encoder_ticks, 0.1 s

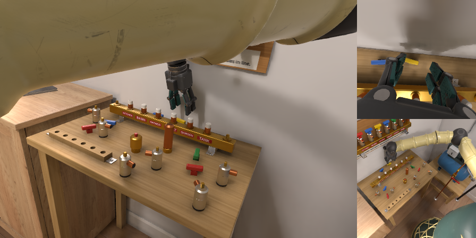R joints 100 13 72 85 83 68 -110, 856 124 851, 33 2 -94, 9 -100 1, 60. Torso joints 561. Camera 283 -379 1131, 68 61 -40, 70 -71 9
3184,2194,2865,3012,2989,2821,791,60,561

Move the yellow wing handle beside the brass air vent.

3169,2175,2856,2992,2970,2803,805,60,561
